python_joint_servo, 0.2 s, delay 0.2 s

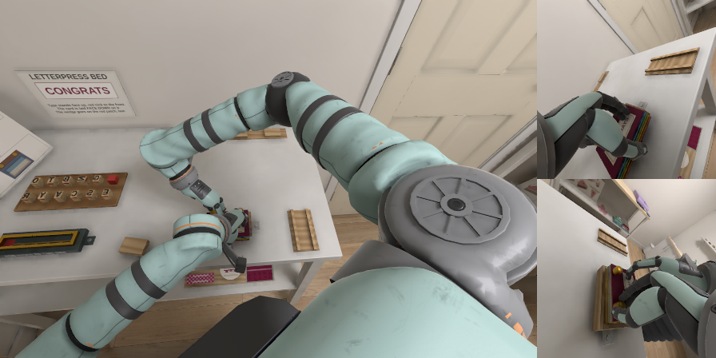R joints 79 37 -94 79 147 -113 -108, 408 -163 866, 0 2 -100, -95 -32 0, 14, tips 17 28 103, 18 54 105, 3 54 105. L joints 49 4 -68 97 47 -81 53, 320 -174 863, 2 -2 -100, -49 87 -2, 52, tips 13 -7 104, 18 -71 105, 3 -72 106. Torso joints 294. Base. Head -40 49. Camera 90 -50 1416, 45 -42 -79, -64 -77 5
right.servo_j([1.382, 0.652, -1.640, 1.376, 2.571, -1.979, -1.888])
right.gripper.move(0.014)
right.move_thumb(0.017, 0.028, 0.103)
right.move_index(0.018, 0.054, 0.105)
right.move_middle(0.003, 0.054, 0.105)
left.servo_j([0.848, 0.074, -1.193, 1.690, 0.825, -1.416, 0.930])
left.gripper.move(0.052)
left.move_thumb(0.013, -0.007, 0.104)
left.move_index(0.018, -0.071, 0.105)
left.move_middle(0.003, -0.072, 0.106)
torso.move(0.294)
base.move(0.000, 0.000, 0.000)
head.move(-0.698, 0.850)

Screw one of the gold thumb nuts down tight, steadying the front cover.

right.servo_j([1.411, 0.595, -1.671, 1.504, 2.381, -2.140, -2.122])
right.gripper.move(0.011)
right.move_thumb(0.015, 0.031, 0.102)
right.move_index(0.018, 0.053, 0.105)
right.move_middle(0.003, 0.055, 0.105)
left.servo_j([0.849, 0.070, -1.196, 1.667, 0.842, -1.416, 0.923])
left.gripper.move(0.054)
left.move_index(0.018, -0.072, 0.105)
left.move_middle(0.003, -0.073, 0.108)
head.move(-0.697, 0.851)
